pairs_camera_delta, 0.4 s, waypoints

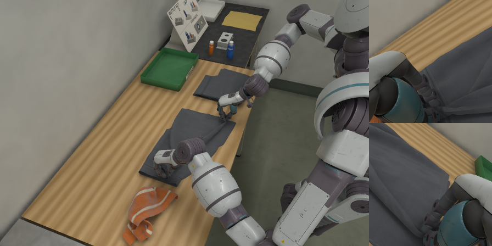R 210 -27 1594, -1 71 70, -93 -26 25, 0, tips 20 51 152, 32 64 155, 4 63 153. L -76 212 1347, -1 71 70, 93 26 -25, 0, tips 23 -49 152, 33 -68 155, 7 -64 153. Base. Camera 1136, 0 -71 -70

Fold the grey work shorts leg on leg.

R: position x=+5 y=+3 z=+1 rotation rx=+0.0 ry=+0.1 rz=-0.1 thumb thumb_x=+5 thumb_y=+30 thumb_z=-14 index index_x=-4 index_y=-22 index_z=-11 middle middle_x=+2 middle_y=-10 middle_z=-5 | L: position x=+2 y=+3 z=+1 thumb thumb_x=+3 thumb_y=-32 thumb_z=-14 index index_x=-4 index_y=+24 index_z=-11 middle middle_x=+0 middle_y=+9 middle_z=-4 | base forward=+0 left=+0 turn_left=+0.0
